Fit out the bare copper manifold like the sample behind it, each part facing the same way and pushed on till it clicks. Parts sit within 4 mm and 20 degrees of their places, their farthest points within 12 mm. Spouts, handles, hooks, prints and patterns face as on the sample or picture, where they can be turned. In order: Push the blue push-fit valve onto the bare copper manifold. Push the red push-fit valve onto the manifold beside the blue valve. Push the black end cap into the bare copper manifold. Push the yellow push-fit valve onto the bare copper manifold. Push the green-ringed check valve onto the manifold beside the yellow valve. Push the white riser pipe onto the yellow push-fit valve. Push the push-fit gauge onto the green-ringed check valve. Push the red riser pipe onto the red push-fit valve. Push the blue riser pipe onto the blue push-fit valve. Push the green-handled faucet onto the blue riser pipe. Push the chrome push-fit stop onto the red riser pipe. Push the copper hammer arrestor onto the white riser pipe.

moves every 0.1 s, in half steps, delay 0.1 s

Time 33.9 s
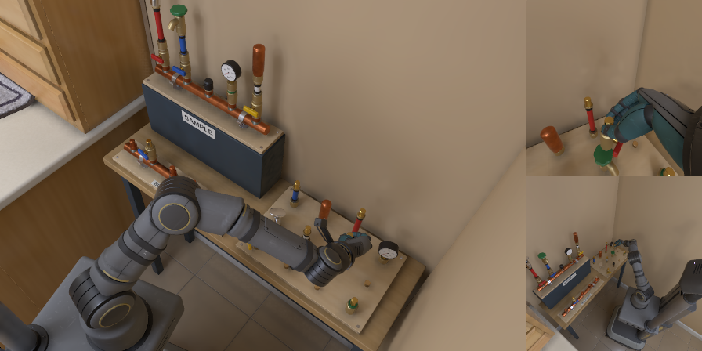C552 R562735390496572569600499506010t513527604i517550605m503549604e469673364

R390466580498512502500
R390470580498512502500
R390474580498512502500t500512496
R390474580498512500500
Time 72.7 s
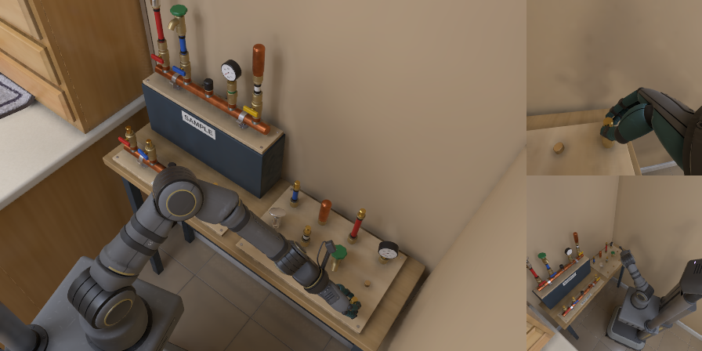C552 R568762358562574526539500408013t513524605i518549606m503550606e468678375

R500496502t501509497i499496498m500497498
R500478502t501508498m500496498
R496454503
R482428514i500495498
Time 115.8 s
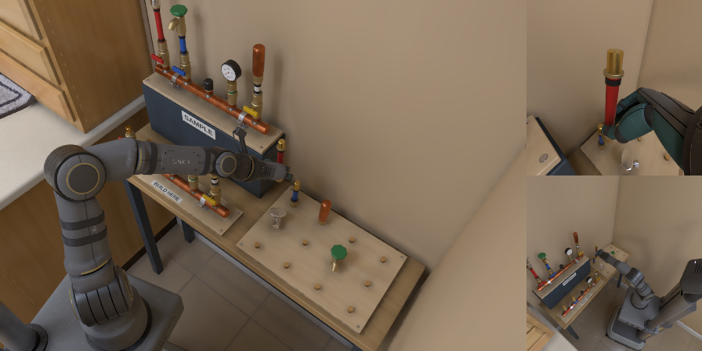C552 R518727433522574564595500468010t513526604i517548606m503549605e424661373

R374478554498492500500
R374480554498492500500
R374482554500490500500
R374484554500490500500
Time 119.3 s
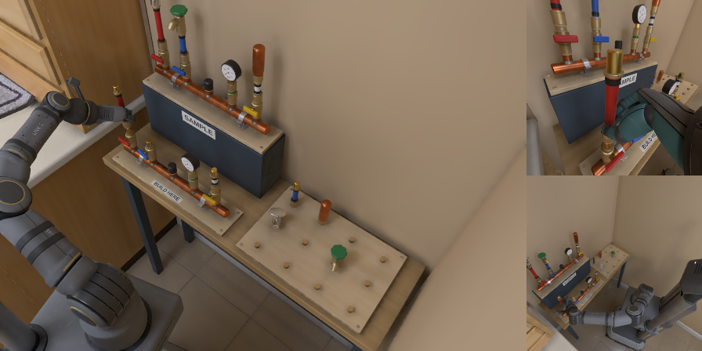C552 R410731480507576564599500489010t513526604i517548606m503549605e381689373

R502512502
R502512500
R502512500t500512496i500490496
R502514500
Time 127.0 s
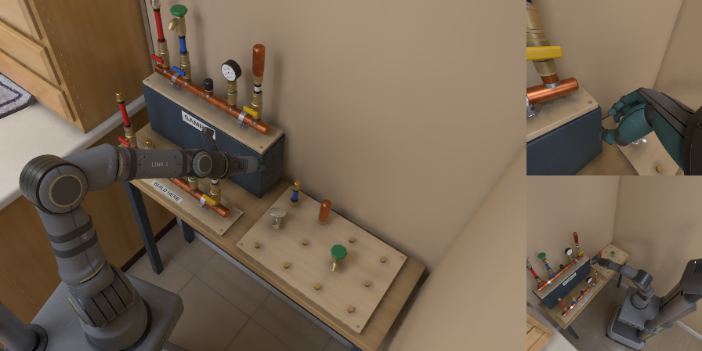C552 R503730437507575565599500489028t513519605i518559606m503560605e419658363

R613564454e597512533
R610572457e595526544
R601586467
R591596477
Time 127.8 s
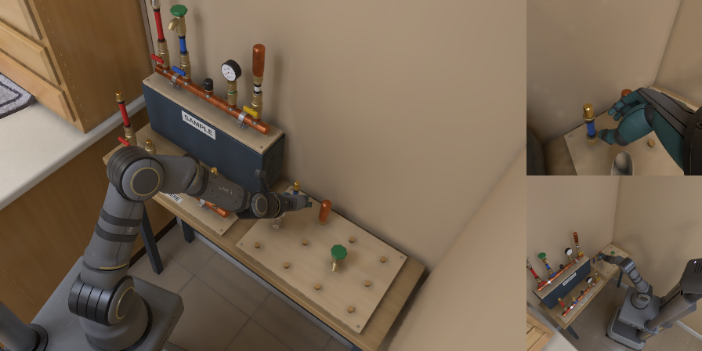C552 R534756429508575566599500488028t513519605i518559606m503560605e448669379

R502506502502500500500
hold
hold
R502510512
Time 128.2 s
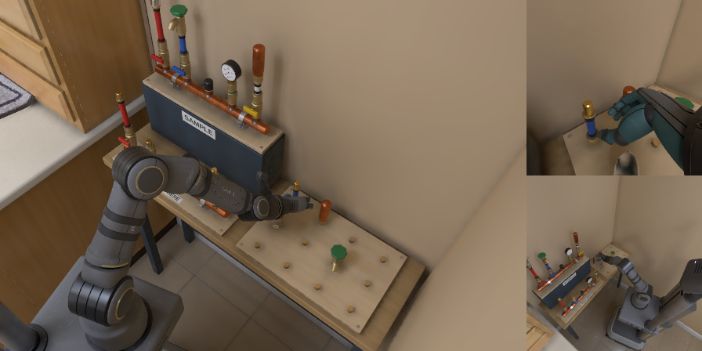C552 R534758430508574567599500488028t513519605i518559606m503560605e450672382

R502520522
R501534536
R502540540t500505500i500496500m500497500
R501536536t500507500i500494500m500495500
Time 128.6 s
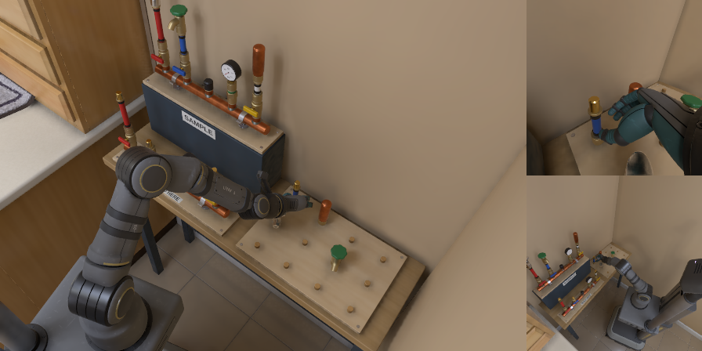C552 R535762434508574567599500488028t513519605i518559606m503560605e450675384

R502528528i500494500
R502518518t500506500i500494500m500495500
Rt500505500i500494500m500495500
Rt500503500i500494500m500495500
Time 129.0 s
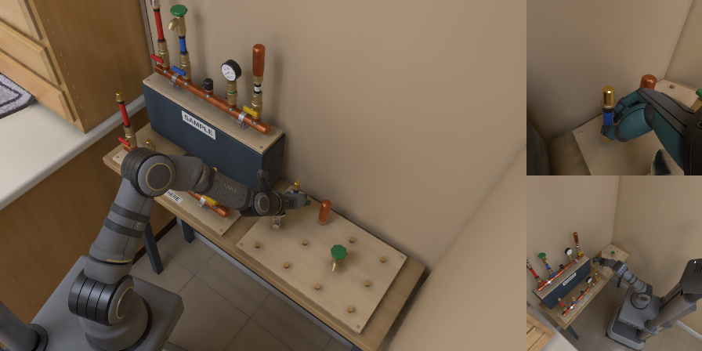C552 R535767439508574567599500488013t513527605i518552606m503553605e451680389

Rt500500499i500499499m500495500
Rt500500499m500495500
Rt500503499i500498499m500499500
Rt500509498i500493499
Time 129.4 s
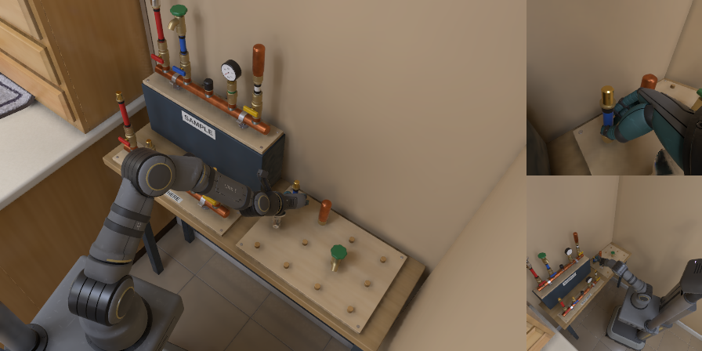C552 R535767439508574567599500488012t513525605i518551605m503549606e451680389

Rt501513497i499490498m501498499
Rm501497498
hold
R500498502m500497498
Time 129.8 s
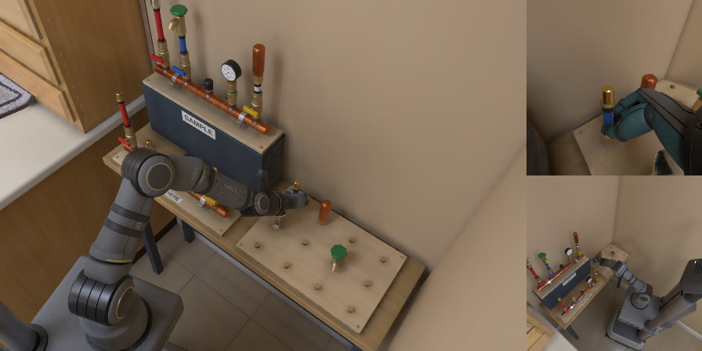C552 R535767439508574567599500488010t513527605i517550606m504549605e451680389

Ri500490497
Rt501512496
Rt501513496
Ri499490496
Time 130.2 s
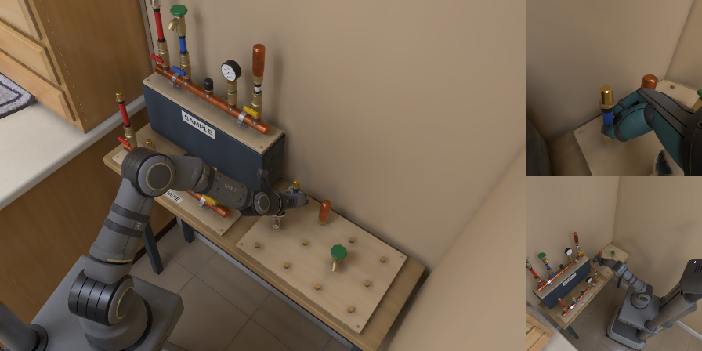C552 R535766439508574567599500488010t513527605i518550606m504549605e451680389

hold
R500488498
R500468498t502514496m500496499
R496440499
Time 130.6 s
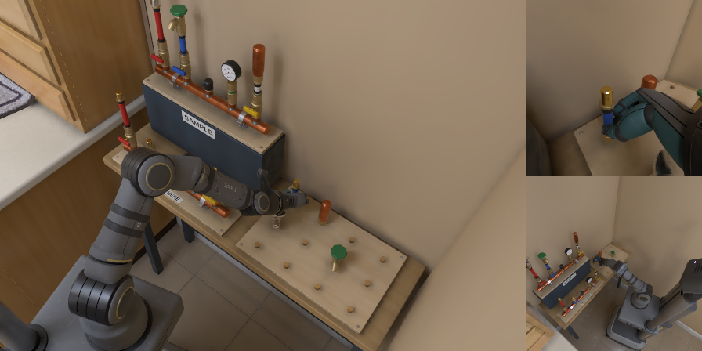C552 R535765439508574567599500488010t512527605i518550606m504549605e451680389

R489412496500502500500i499489496
R474394493500504500500t503515495m500496498
R457384488500506500500
R440386488498508500500
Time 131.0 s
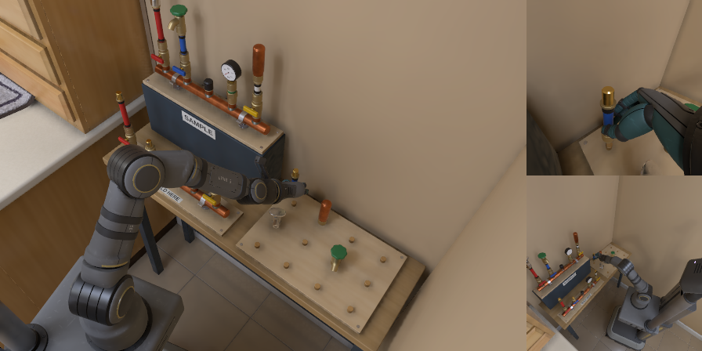C552 R532750438509574567599500487010t512527605i517550606m503549605e448671382

R426392487498508500500
R416404489498508502500
R410414490500508502500
R407424493500510502500e407478444
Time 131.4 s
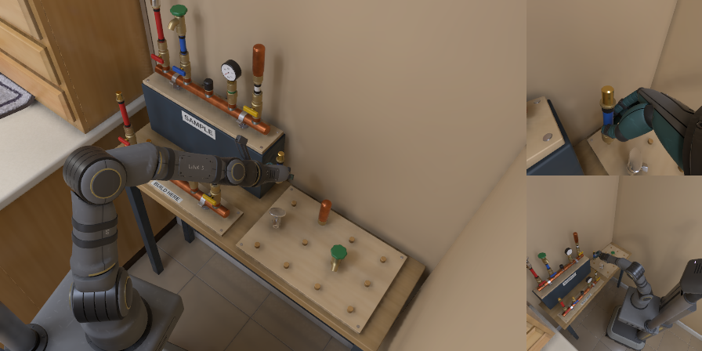C552 R519732436512575565598500482010t513527605i517550606m503549605e434660371

R401430496500510500500
R398434498498510500500
R390436502498510500500
R385440507498510500500
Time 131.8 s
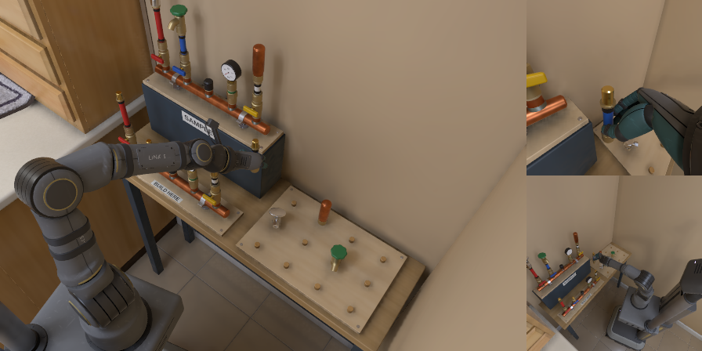C552 R502720435515575564597501476010t513527605i517550606m503549605e418657361

R378446513500510500500
R375452517500510500500e420524459
R374458524500510500500e430526467
R373464528500510500500e440528477
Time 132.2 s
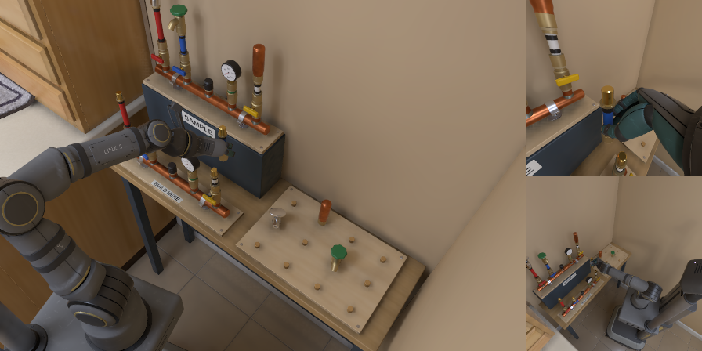C552 R481712437519576563596501471010t513527605i517550606m503549605e403660353

R373472536500510500500e447530488
R374482542498510500500e453530501
R377492548498510500500e460532516
R381504555498510500500e463534530
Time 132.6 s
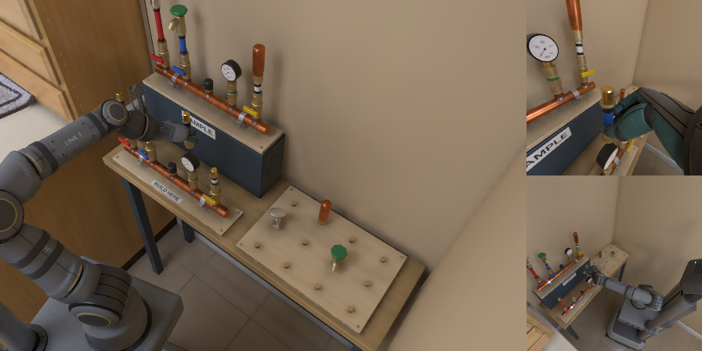C552 R457707444523576560593500464010t513527605i517550606m503549605e391666351

R386516562500508500500e466540544
R391528567498508500500e470546555
R402544571498508500500
R415560574498508502500
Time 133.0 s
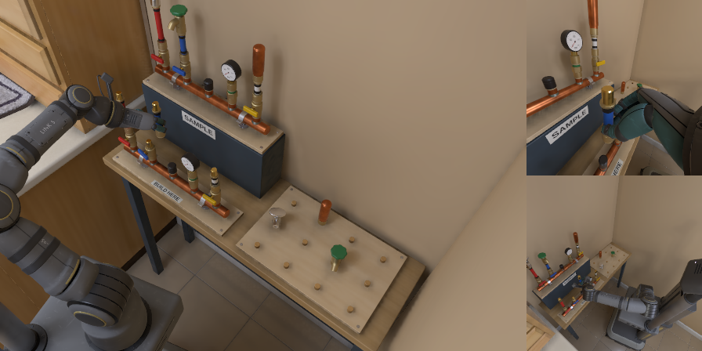C552 R439710454527576559591500459010t513527605i517550606m503549605e387672357

R435576570500506502500
R453584561500504502500
R473578540
R488564523
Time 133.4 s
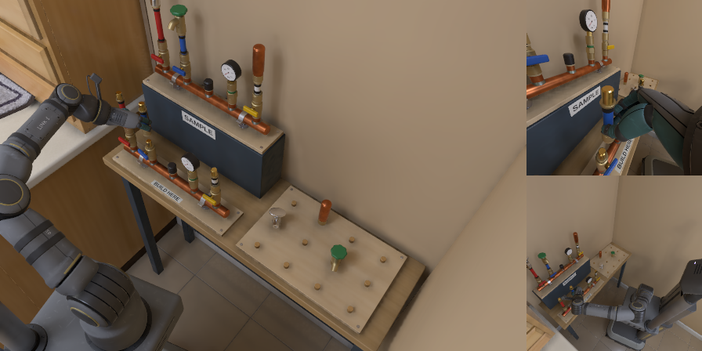C552 R427725466529577557589500455010t513527605i517550606m503549605e383685372

R498538509
R500516502500500500500
hold
hold
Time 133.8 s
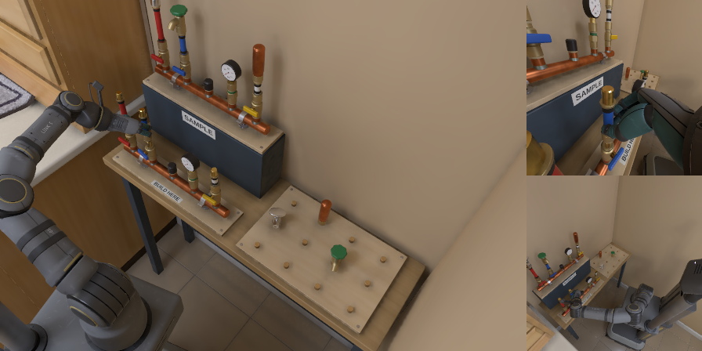C552 R427730468529577557589500455010t513527605i517550606m503549605e383687373

hold
hold
hold
R504498499
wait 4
R502504500506500499500
R502510500510500498500
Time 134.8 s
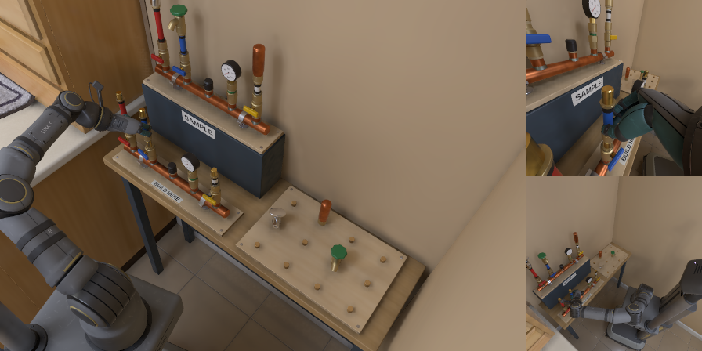C552 R427730467529577557589500455010t513527605i517550606m503549605e383687373

R502514498510500498500
R502514498
R502514498
R502514500
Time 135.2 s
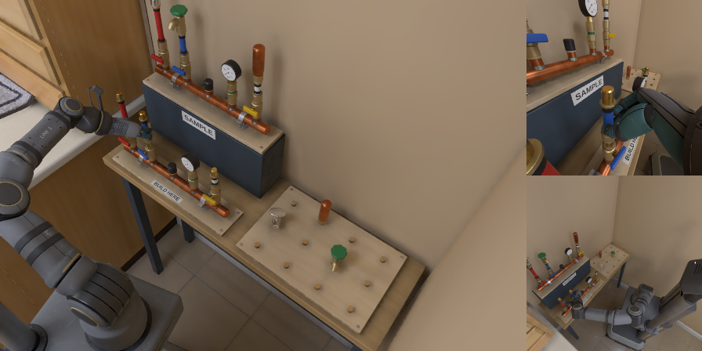C552 R427732467530573561589501455010t513527605i517550606m503549605e381688372

R502514500
R502512500
R502512500
R502512500
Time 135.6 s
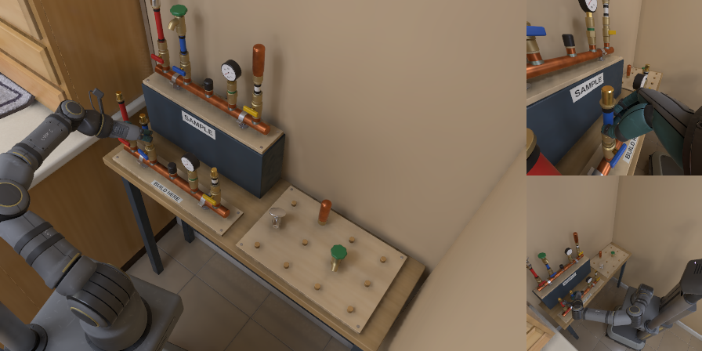C552 R427735467530574561589501455010t513527605i517550606m503549605e380689372

R502512502
R502512502
R502510500
R502510500
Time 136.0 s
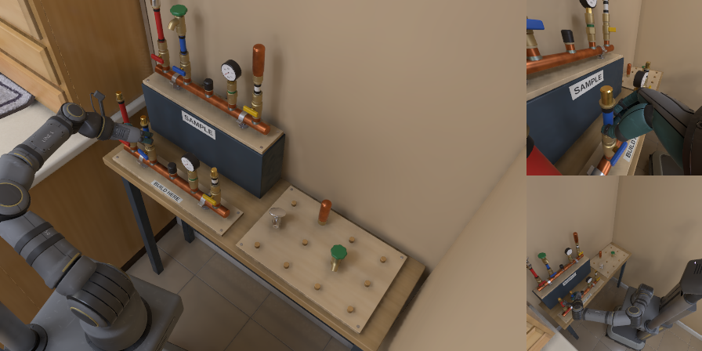C552 R427737467530573561589501455010t513527605i517550606m503549605e380690372

hold
hold
Rt501516494i500488495
R502508502t503528487i499480491m501492496
R502514502t505541475i498471483m501487493
